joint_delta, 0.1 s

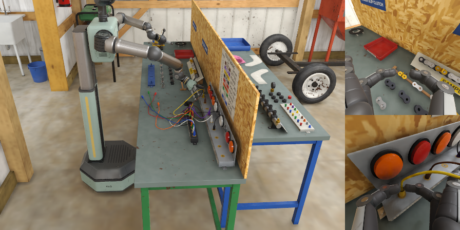R joints 83 15 -120 67 -52 -57 -98, 772 -233 68, 76 -46 -46, -51 -86 2, 6, tips 0 -13 129, 23 101 131, 0 11 130, -23 101 131. L joints 65 87 -76 125 -42 -63 -134, 562 517 227, 73 50 -47, 57 -82 1, 25, tips 0 23 129, 23 -102 129, 0 -20 131, -23 -103 129. Torso joints 822. Base. Camera 419 -2284 1057, 5 87 -49, 100 -6 0

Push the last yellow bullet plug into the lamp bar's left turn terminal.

R499500498498503501499501t500500500i500502498m500501500r500502499 L500500500500499500500501t500500500i500500500m500500500r500500500 B500500500
